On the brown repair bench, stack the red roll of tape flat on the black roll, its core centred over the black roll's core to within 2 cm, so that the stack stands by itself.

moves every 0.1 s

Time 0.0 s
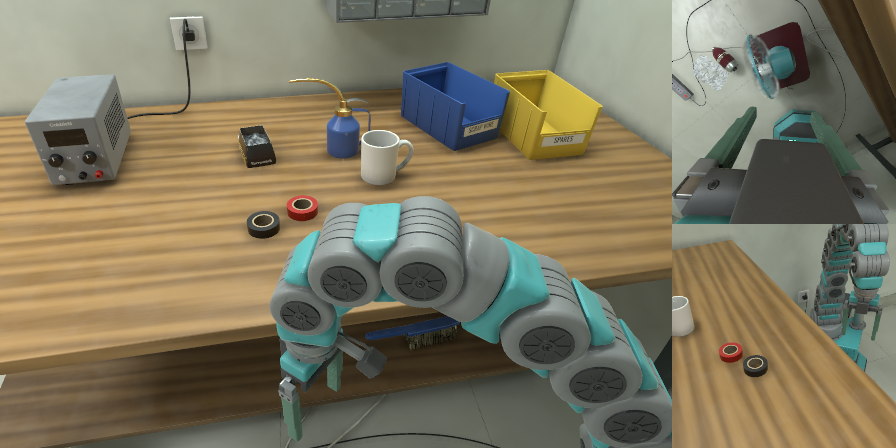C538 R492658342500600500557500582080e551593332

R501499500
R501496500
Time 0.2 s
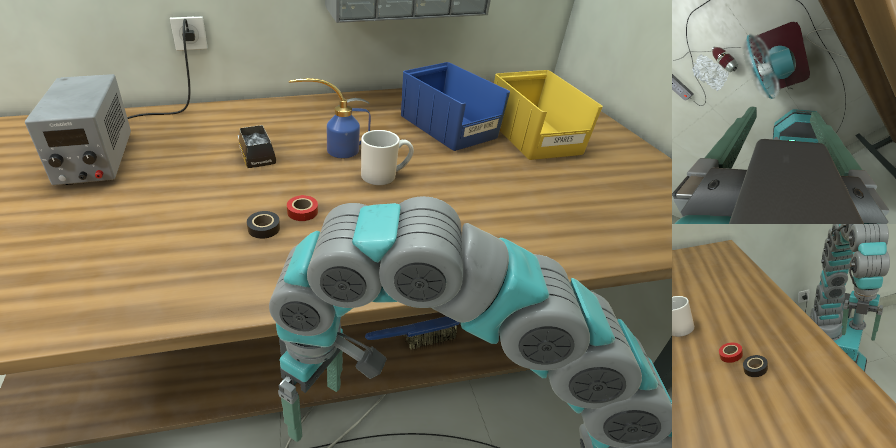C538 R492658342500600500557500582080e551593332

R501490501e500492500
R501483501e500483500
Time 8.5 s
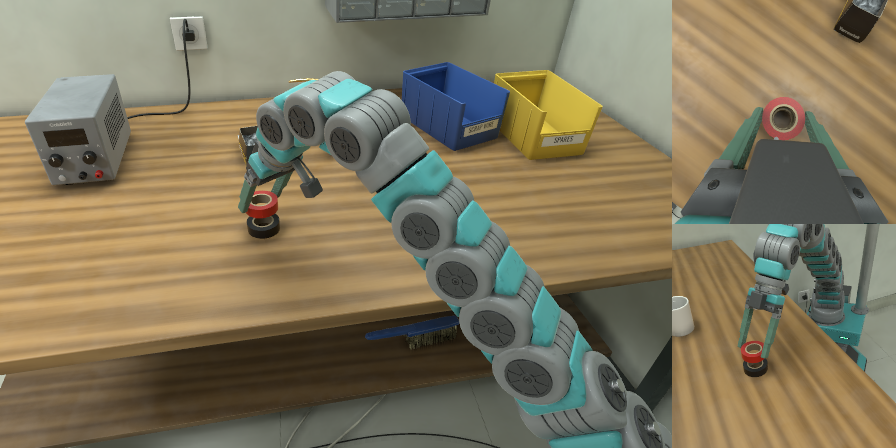C538 R464630431467587538576500565061e531591369

hold
hold
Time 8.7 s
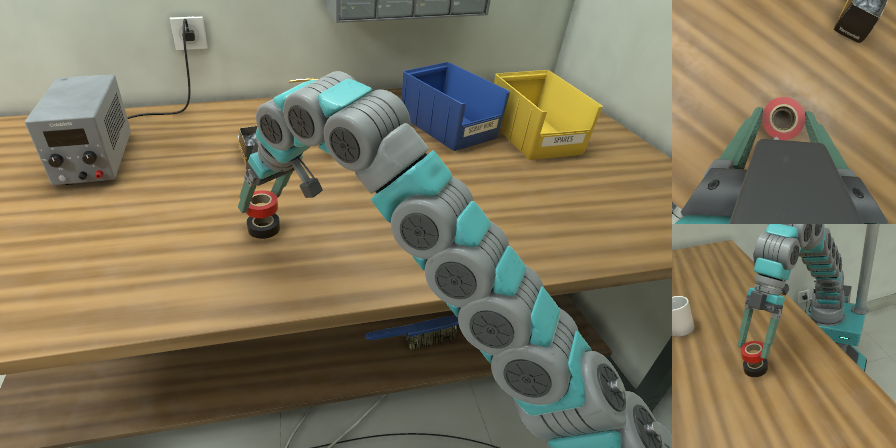C538 R464630431467587538576500565061e531592369

R502505501
R502511501
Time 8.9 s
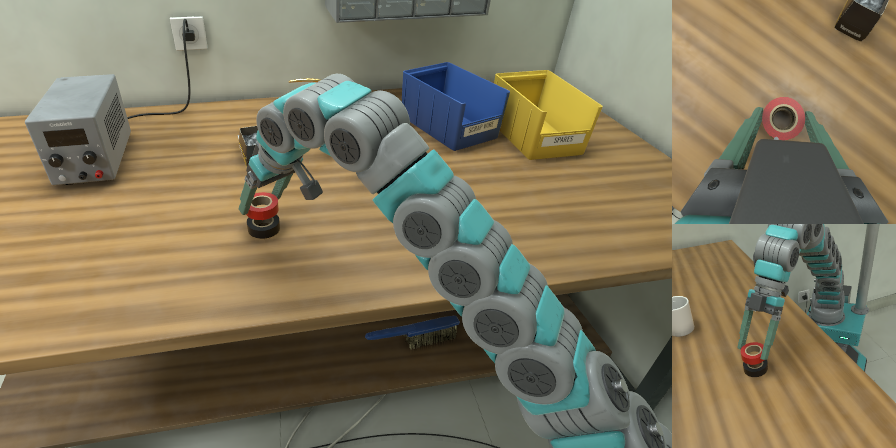C538 R464632431467587538576500565061e531591369

R502512500
R501514500
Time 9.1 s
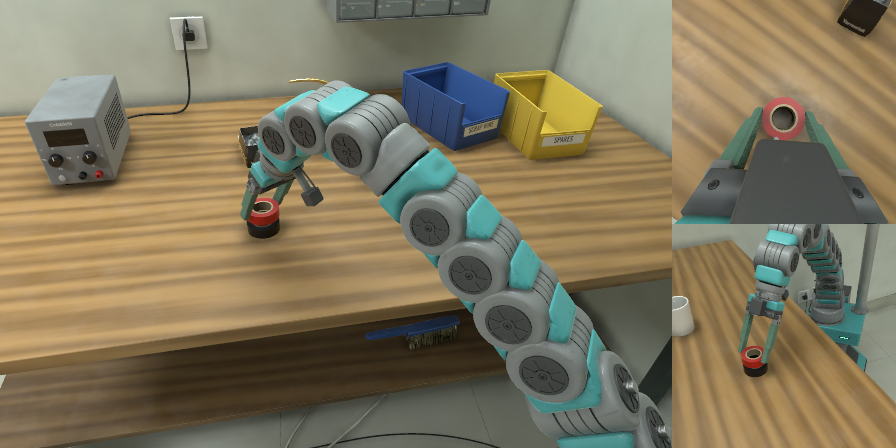C538 R464635431467587538576500565061e533590369

R501509500
R502506500
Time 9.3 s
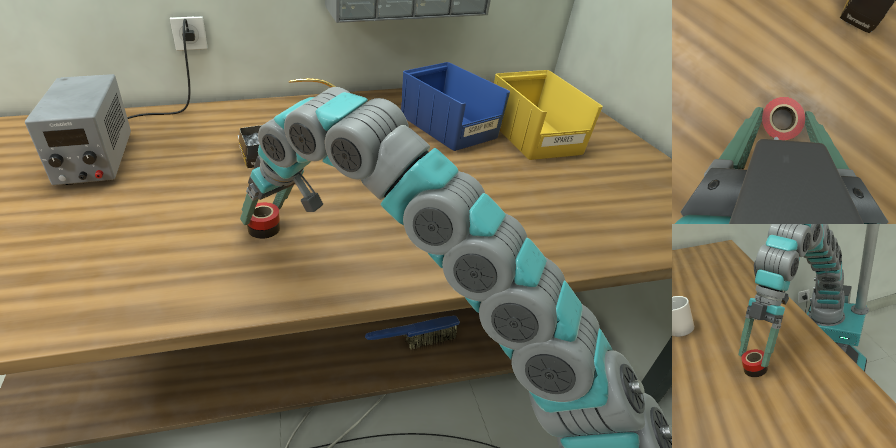C538 R464637431467587538576500565061e534590368

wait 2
R500500501500500500519
hold
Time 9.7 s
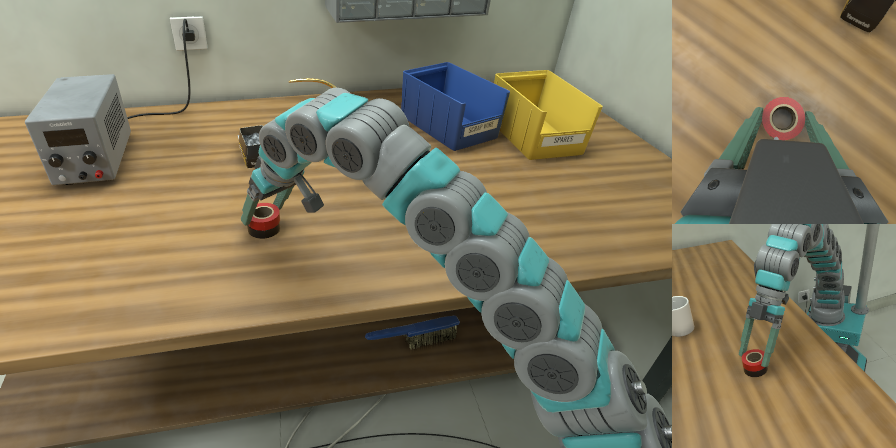C538 R464637431467587538576500566061e535589368

hold
hold
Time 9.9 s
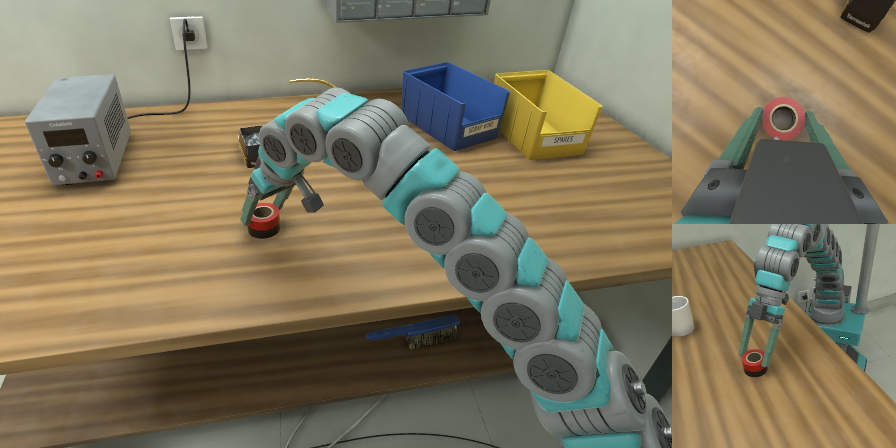C538 R464637431468587538576500566066e534590369

hold
R502498500
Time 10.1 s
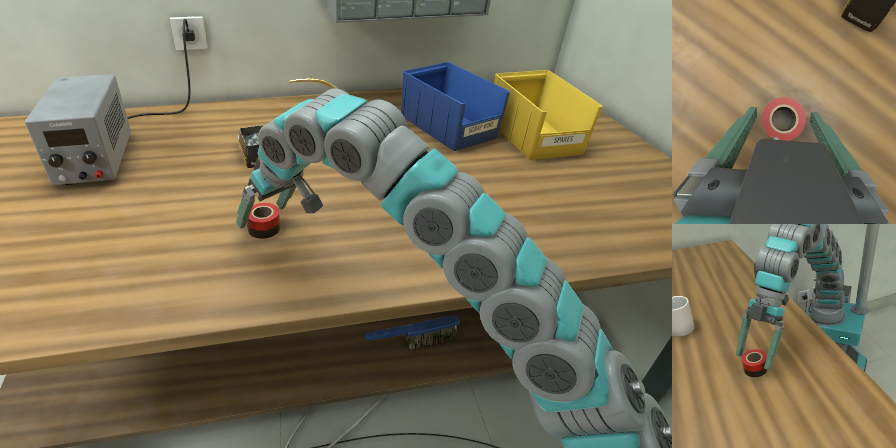C538 R464637431468587538576500566080e534590369

R502497500
R503494498
